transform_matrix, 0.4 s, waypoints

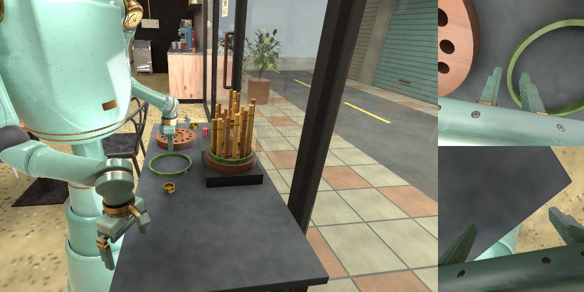R 350 -217 58, 0 0 -100, 0 -100 0, 110. L 134 327 51, 0 0 -100, 51 -86 0, 28. Base. Camera 721 -544 567, -33 84 -44, 93 38 3
right matrix: 1.000 0.000 0.000 0.350 0.000 -1.000 0.000 -0.217 0.000 0.000 -1.000 0.058; gripper: 0.110
left matrix: 0.861 0.508 -0.005 0.134 0.508 -0.861 -0.002 0.327 -0.005 -0.001 -1.000 0.051; gripper: 0.028
base: 0.000 0.000 0.000

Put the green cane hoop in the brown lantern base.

right matrix: 1.000 0.000 -0.001 0.350 0.000 -1.000 0.000 -0.217 -0.001 0.000 -1.000 0.058
left matrix: 0.862 0.506 -0.005 0.133 0.506 -0.862 0.000 0.327 -0.004 -0.003 -1.000 0.044
